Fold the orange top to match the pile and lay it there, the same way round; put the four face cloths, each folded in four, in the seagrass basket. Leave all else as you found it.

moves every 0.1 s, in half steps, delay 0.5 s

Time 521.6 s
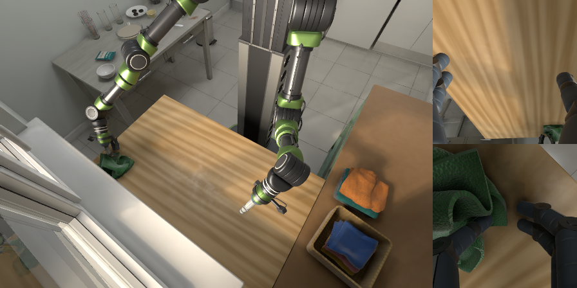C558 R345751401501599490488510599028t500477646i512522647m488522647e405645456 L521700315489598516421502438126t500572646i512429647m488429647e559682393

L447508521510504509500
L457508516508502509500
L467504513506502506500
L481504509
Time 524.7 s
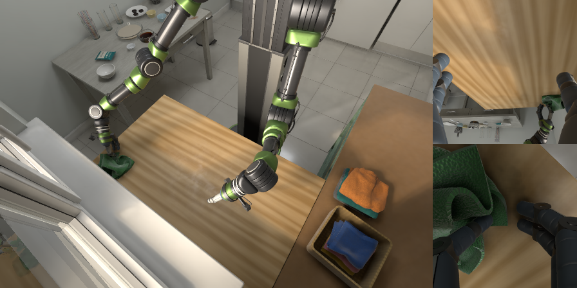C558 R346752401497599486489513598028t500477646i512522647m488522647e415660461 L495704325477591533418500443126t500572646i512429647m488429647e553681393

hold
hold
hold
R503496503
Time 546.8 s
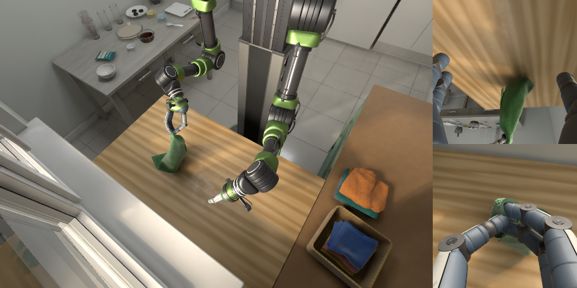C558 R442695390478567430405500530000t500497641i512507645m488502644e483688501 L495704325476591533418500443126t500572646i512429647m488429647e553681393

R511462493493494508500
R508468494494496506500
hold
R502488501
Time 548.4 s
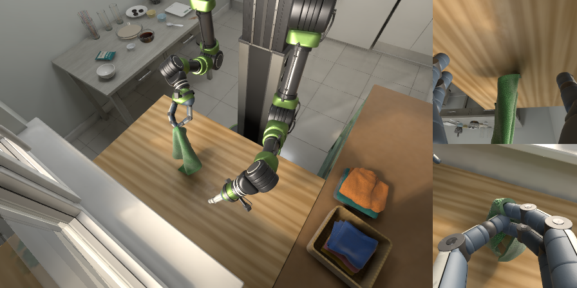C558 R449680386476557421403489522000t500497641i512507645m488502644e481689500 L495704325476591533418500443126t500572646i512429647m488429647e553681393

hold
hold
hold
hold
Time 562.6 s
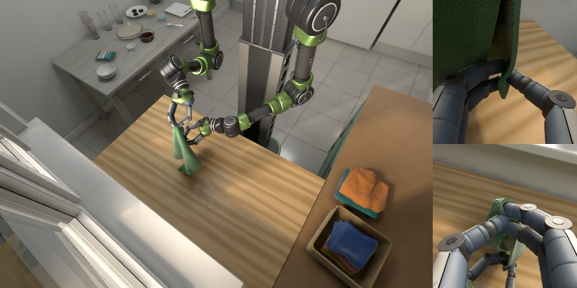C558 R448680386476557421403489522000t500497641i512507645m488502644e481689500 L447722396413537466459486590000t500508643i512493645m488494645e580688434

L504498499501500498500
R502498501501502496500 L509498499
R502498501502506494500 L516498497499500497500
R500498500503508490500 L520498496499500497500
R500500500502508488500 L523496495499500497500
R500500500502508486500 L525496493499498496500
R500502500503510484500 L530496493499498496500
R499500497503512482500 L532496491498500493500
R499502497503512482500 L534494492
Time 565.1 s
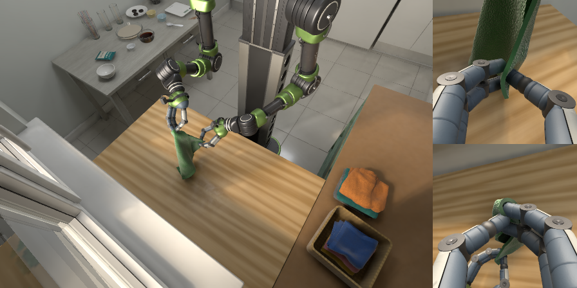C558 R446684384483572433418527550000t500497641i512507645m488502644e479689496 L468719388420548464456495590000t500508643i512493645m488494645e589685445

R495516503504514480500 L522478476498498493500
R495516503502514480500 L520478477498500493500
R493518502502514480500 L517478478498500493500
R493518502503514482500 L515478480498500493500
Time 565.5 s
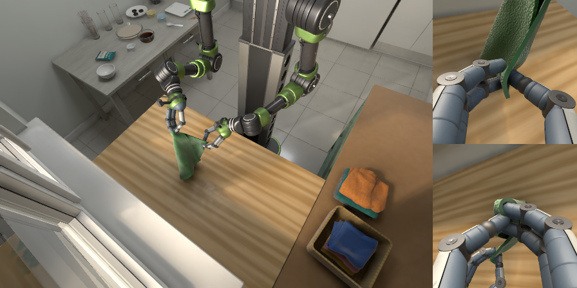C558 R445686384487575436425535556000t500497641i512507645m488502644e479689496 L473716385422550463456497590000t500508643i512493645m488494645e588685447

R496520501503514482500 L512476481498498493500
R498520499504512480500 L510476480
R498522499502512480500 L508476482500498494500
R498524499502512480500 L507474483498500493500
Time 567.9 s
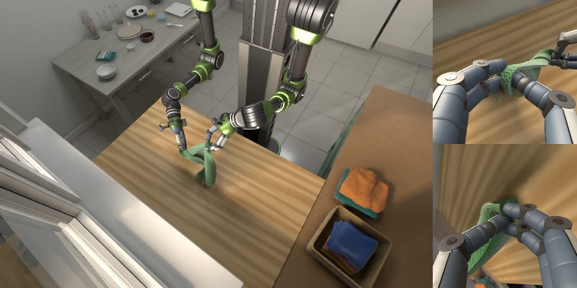C558 R446718382513582445487557581000t500497641i512507645m488502643e482688500 L479691367435564459455510589000t500508643i512493645m488494645e573689436

hold
Rt500513493 Lt500484492m500513494
hold
hold
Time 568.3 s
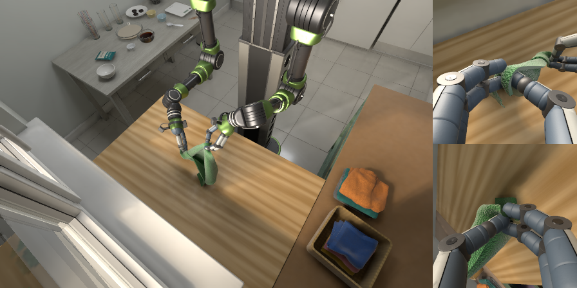C558 R447720381514582445489556582000t500497641i512506645m488502643e482688500 L479691367435564459455511589000t500508643i512493645m488494645e572689435

hold
hold
hold
hold
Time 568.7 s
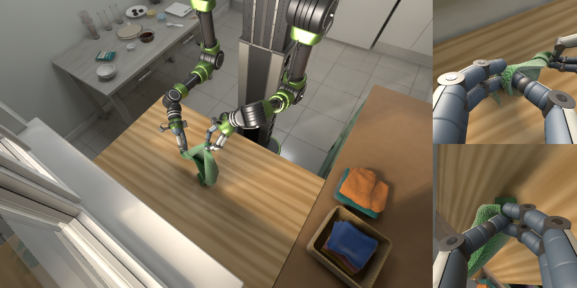C558 R447720382514583445489556582000t500497641i512506645m488502643e482688500 L479691367435564459455511589000t500508643i512493645m488494645e572689435

hold
hold
hold
hold
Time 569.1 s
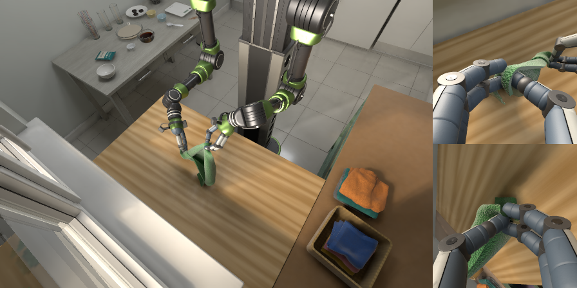C558 R447720382514583445489556582000t500497641i512506645m488502643e482688500 L479691367435564459455511589000t500508643i512493645m488494645e572689435

hold
hold
hold
hold
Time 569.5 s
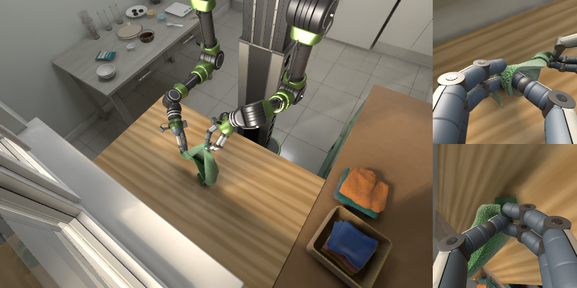C558 R447720382514583445489556582000t500497641i512506645m488502643e482688500 L479691367435564459455511589000t500508643i512493645m488494645e572689435

hold
hold
hold
hold
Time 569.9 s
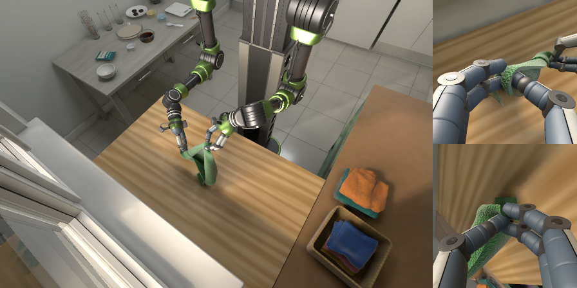C558 R447720382514583445489556582000t500497641i512506645m488502643e482688500 L479691367435564459455511589000t500508643i512493645m488494645e572689435

hold
hold
hold
hold
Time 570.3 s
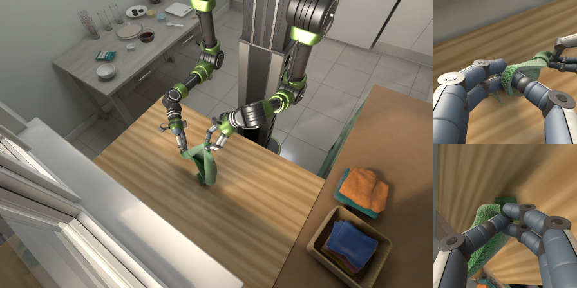C558 R447720382514583445489556582000t500497641i512506645m488502643e482688500 L479691367435564459455511589000t500508643i512493645m488494645e572689435

hold
hold
hold
hold
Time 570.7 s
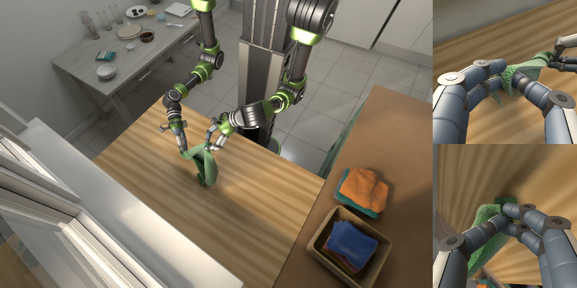C558 R447720382514583445489556582000t500497641i512506645m488502643e482688500 L479691367435564459455511589000t500508643i512493645m488494645e572689435

hold
hold
hold
hold
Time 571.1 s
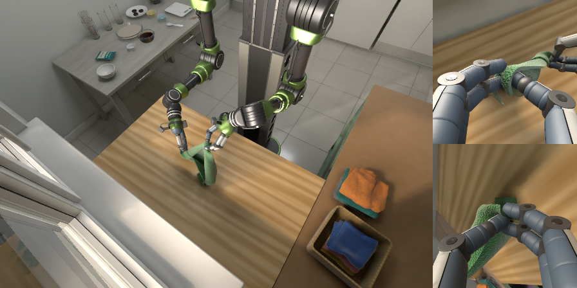C558 R447720382514583445489556582000t500497641i512506645m488502643e482688500 L479691367435564459455511589000t500508643i512493645m488494645e572689435

hold
hold
Rt500512494i500487494m500491496
Rt500506497i500493496m500497498
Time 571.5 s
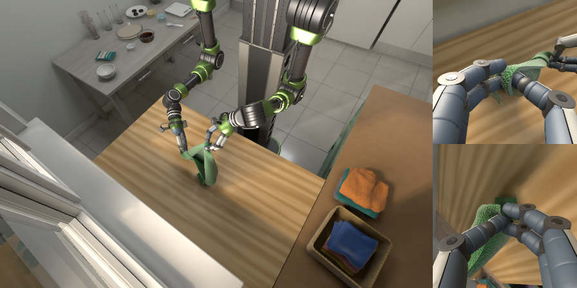C558 R447720382514583445489556582000t500497641i512506645m488502643e482688500 L479691367435564459455511589000t500508643i512493645m488494645e572689435

Rt500496502i500501500m500506502
Rt500490504i500506501m500510503
Rt500489504i500507501m500510503
Rt500489504i500506501m500510502
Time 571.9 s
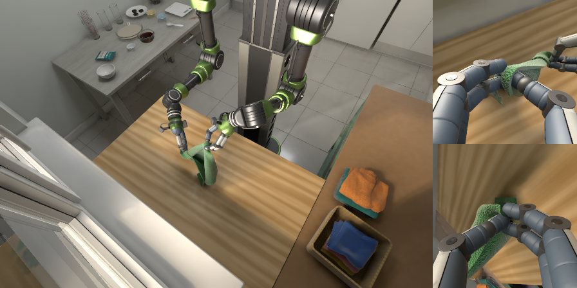C558 R447720382514583445489556582000t500497641i512506645m488502643e482688500 L479691367435564459455511589000t500508643i512493645m488494645e572689435

Rt500493502i500505501
Rt500497500i500503500
Rm500501500
hold
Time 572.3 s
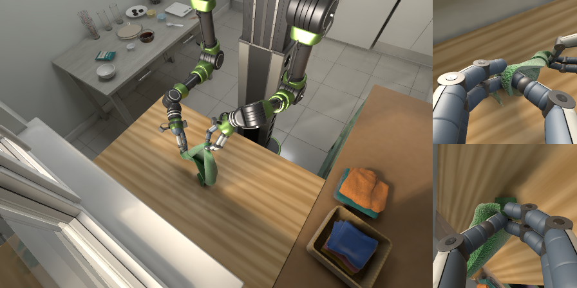C558 R447720382514583445489556582000t500492644i512509646m488507645e482688500 L479691367435564459455511589000t500508643i512493645m488494645e572689435

Rt500497500i500503500m500503500
R501498503
R501496503
hold
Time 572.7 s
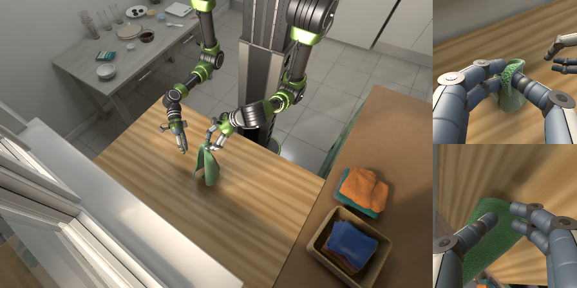C558 R446720382514583445489556582014t500484646i512515647m488515647e482688500 L479690367435564459455511589000t500508643i512493645m488494645e572689435

Rt500497500i500504500m500503500
R501496504m500503500
R500494506t500495500i500505500m500505500
R500490508
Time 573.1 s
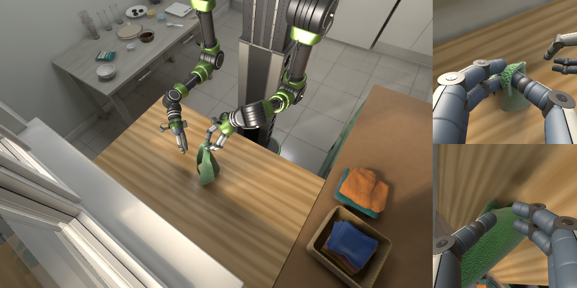C558 R447720382514583445489556582019t500481646i512517647m488517647e482688500 L479691367435564459455511589000t500508643i512493645m488494645e572689435

R499486510t500495500i500505500m500505500
R498482512m500504500
R498482514
R498484514499498504500 L499496502
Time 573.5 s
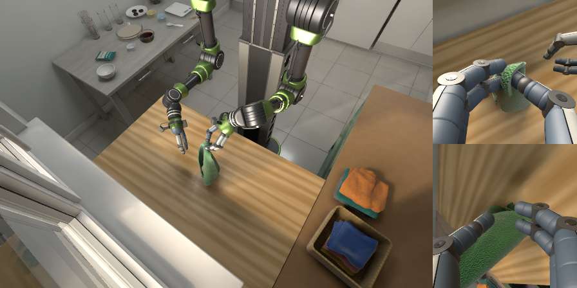C558 R447720382514583445489556582024t500479646i512520647m488520647e482688500 L479691367435564459455511589000t500508643i512493645m488494645e572689435

R498488514498494508500t500499500i500501500m500501500
R495490515496492511500 L499494502
R497490518495490515500i500501500m500501500 L499492502
R496488520494488519500 L499492504
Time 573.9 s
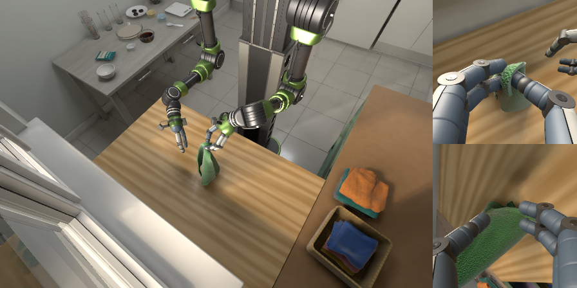C558 R446717383514583445489556582034t500474646i512525647m488525647e482688501 L479691367435564459455511589000t500508643i512493645m488494645e572689435

R497488524493486521500t500499500i500501500m500501500 L499490504
R494486527492484525500 L499490504
R494486527494482527500t500499500i500501500m500501500 L497490503
R495486528493482529500 L497488503
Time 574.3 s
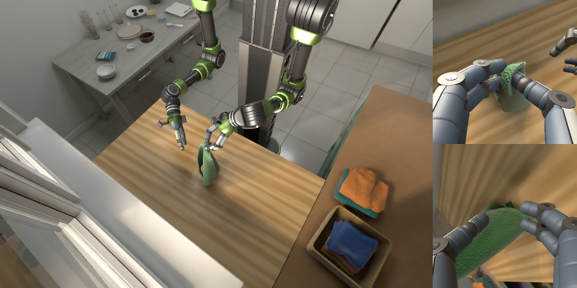C558 R445715385512582445484557581036t500473646i512526647m488526647e483688502 L478690367435564459455511589000t500508643i512493645m488494645e572689435

R495486528492480531500t500499500i500501500m500501500 L495488503
R497488529490480531500 L497486501
R497490529490480531500t500499500i500501500m500501500 L497486503
R500494527491482529500i500501500 L497486503
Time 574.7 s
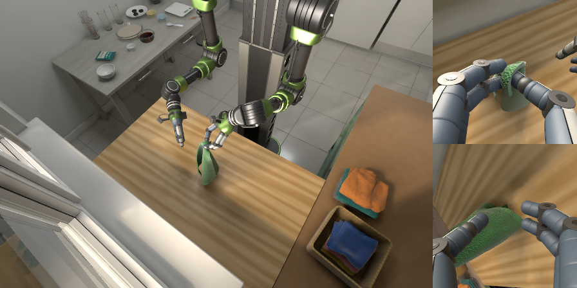C558 R444714389506581442471557577038t500472646i512527647m488527647e485688504 L478689367435564459455511589000t500508643i512493645m488494645e572689434

R503496524493482529500 L497486503
R503496524493482529500 L497486503
R505498523492480531500t500499500i500501500m500501500 L497486501
R506500521490480531500 L497486503
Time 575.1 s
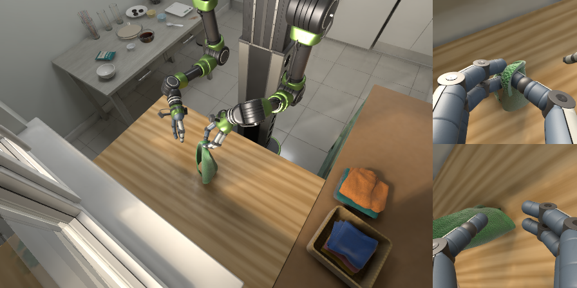C558 R443711393499579439452553570040t500471646i512528647m488528647e488687507 L477687367435564459455511589000t500508643i512493645m488494645e571689433

R506500521491480529500 L497486503
R504500520491482529500 L497486503
R504500520493482529500 L495486503
R506502521492482531500 L495486503
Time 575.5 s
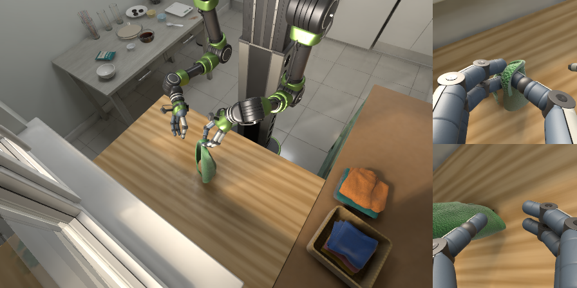C558 R443711397492575435437547562041t500471646i512528647m488528647e492686510 L476685367435564459455511589000t500508643i512493645m488494645e570689432

R507502519492480531500 L497486503
R507504519492480531500 L497486503
R505504518493480529500 L497486503
R505506518493482529500 L497488503
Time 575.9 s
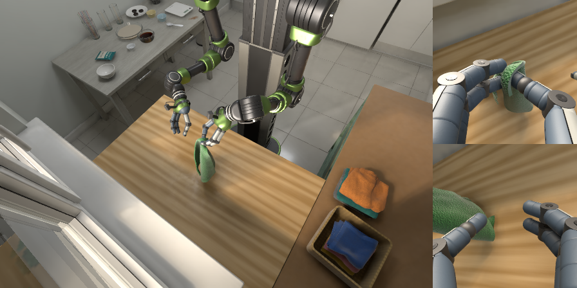C558 R444711400487570430423538552042t500470646i512529647m488529647e495685512 L476683368435564459455511589000t500508643i512493645m488494645e569689431

R503506516491482529500 L497488501
R506506514492482527500 L497490501
R507506513493484523500t500499500i500501500m500501500 L497490501
R505506512495486522500 L499490502
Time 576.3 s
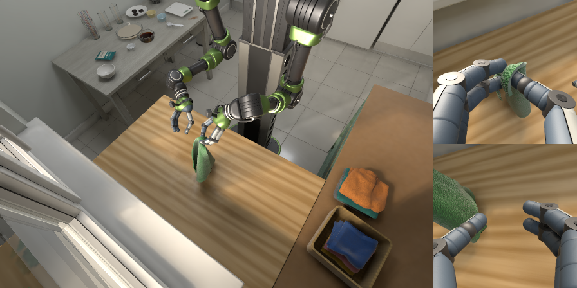C558 R445711403483564425412525541042t500470646i512529647m488529647e498683514 L475680368435564459455511589000t500508643i512493645m488494645e568689429

R503506509497488518500 L499492502
R501504509497490516500 L499494502
R502504507496494511500 L499496504
R503502505498496508500
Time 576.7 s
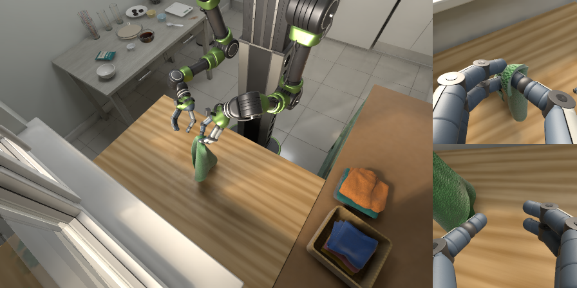C558 R445712406481558421406512531042t500470646i512529647m488529647e501682515 L474679368435564459455511589000t500508643i512493645m488494645e567689428

hold
hold
L502498501
hold
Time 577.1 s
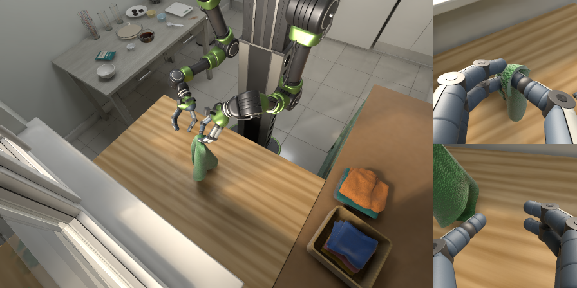C558 R445713407481554418403502524044t500469646i512530647m488530647e502682515 L474678368435564459455511589000t500508643i512493645m488494645e566689427

hold
hold
hold
hold
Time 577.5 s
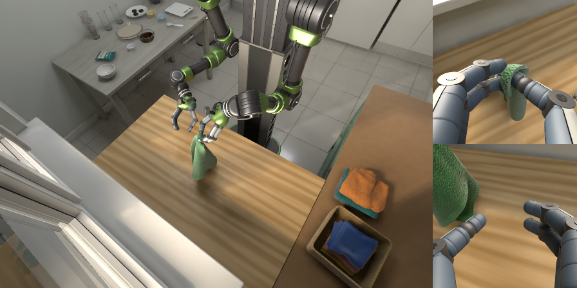C558 R446713407481553417403500523044t500469646i512530647m488530647e503682516 L474677368435564459455511589000t500508643i512493645m488494645e566689427

hold
hold
hold
hold
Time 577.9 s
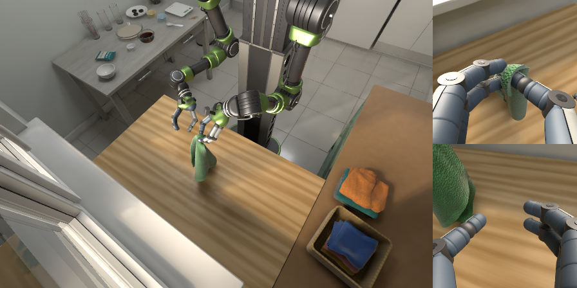C558 R446713407481553417403500523044t500469646i512530647m488530647e503682516 L474677368435564459455511589000t500508643i512493645m488494645e566689427

hold
hold
hold
hold
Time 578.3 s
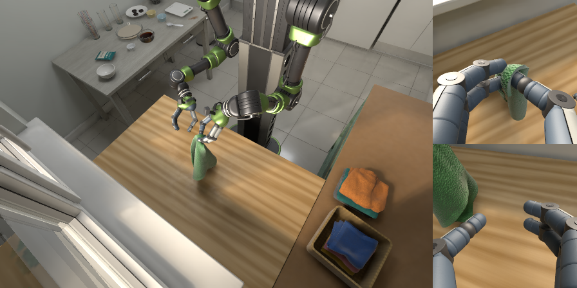C558 R446713407481553417403500523044t500469646i512530647m488530647e503682516 L474677368435564459455511589000t500508643i512493645m488494645e566689427

hold
hold
hold
hold
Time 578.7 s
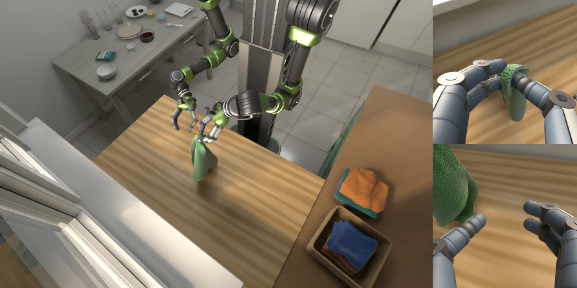C558 R446713407481553417403500523044t500469646i512530647m488530647e503682516 L474677368435564459455511589000t500508643i512493645m488494645e566689427

hold
hold
hold
hold
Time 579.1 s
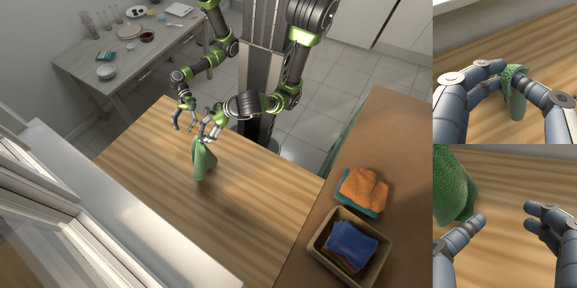C558 R446713407481553417403500523044t500469646i512530647m488530647e503682516 L474677368435564459455511589000t500508643i512493645m488494645e566689427

hold
hold
hold
R499498502 L501496503
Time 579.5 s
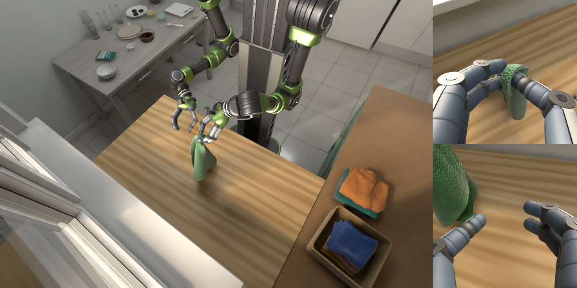C558 R446713407481553417403500523044t500469646i512530647m488530647e503682516 L474677368435564459455511589000t500508643i512493645m488494645e566689427

R499488502e500490500 L501488503e498490499
R500472500e500474500 L501472503e498474499
R502454501e500458500 L501454503e499458497
R502438501e500450500 L501438503e494448494
R501436503e500446500 L501434503e494446494
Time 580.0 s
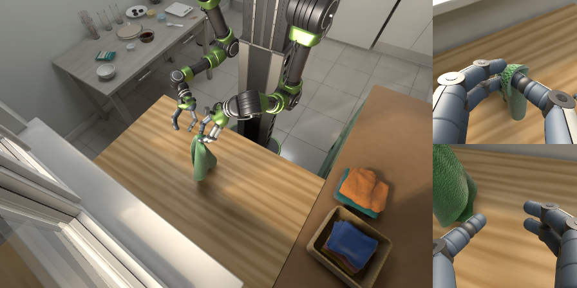C558 R446713407481553417403500523044t500469646i512530647m488530647e503682516 L474677368435564459455511589000t500508643i512493645m488494645e566689427

R501440503e500446500 L502438501e497446497
R501444503e500446500 L500442500e499446497
R502446501e500446500 L500446500e500446500
R502444501e500446500 L501444503e500446500
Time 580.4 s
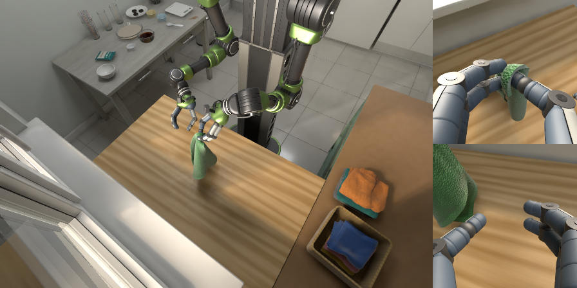C558 R445710407481553417403500523044t500469646i512530647m488530647e503679516 L474674368435564459455511589000t500508643i512493645m488494645e566686427

R502446501e500446500 L501446503e502446501
R501452503e500446500 L501452503e503446503
R501464503e500452500 L501464503e506452506
Le506470506
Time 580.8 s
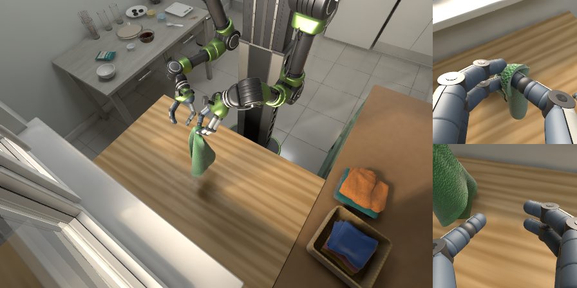C558 R446700407481553417403500523044t500469646i512530647m488530647e503670516 L474663368435564459455511589000t500508643i512493645m488494645e565677426

hold
hold
hold
hold
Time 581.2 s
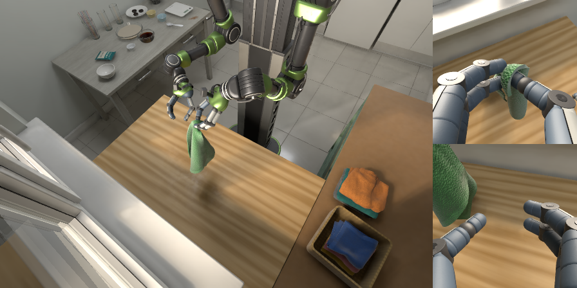C558 R446691407481553417403500523044t500469646i512530647m488530647e503661516 L473655368435564459455511589000t500508643i512493645m488494645e565668426

hold
hold
R502500501 L502500501498502499500
R500502500500498500500 L502500501496504499500
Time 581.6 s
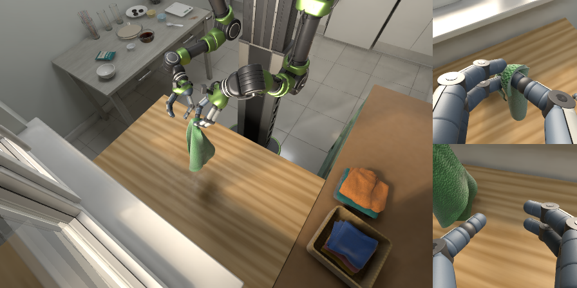C558 R446688407481553417403500523044t500469646i512530647m488530647e503657516 L474652368435564459455511589000t500508643i512493645m488494645e566664427

R500506500500496500500 L502502501494508498500
R500506500499494502500 L500502500492508498500
R501508498499494502500 L500502500490510497500
R501508498499492502500 L500504500489510496500
